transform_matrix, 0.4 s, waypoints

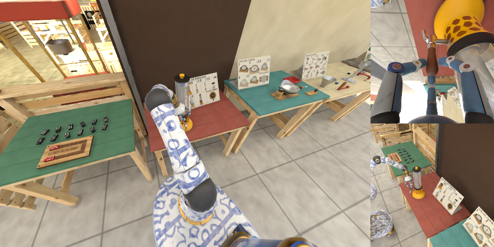R 543 -299 206, -11 -43 -90, 69 -68 24, 31, tips 0 -22 145, 22 10 145, -22 11 144. Base. Camera 3 104 874, 54 -40 -74, -60 -80 0
matrix: 0.710 0.695 -0.113 0.543 0.595 -0.678 -0.431 -0.299 -0.376 0.239 -0.895 0.206; gripper: 0.031; thumb: 0.000 -0.022 0.145; index: 0.022 0.010 0.145; middle: -0.022 0.011 0.144
base: 0.000 0.000 0.000

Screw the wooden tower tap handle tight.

matrix: 0.385 0.919 0.083 0.542 0.843 -0.313 -0.438 -0.301 -0.377 0.238 -0.895 0.206; gripper: 0.037; thumb: 0.000 -0.026 0.146; index: 0.023 0.013 0.147; middle: -0.023 0.013 0.147
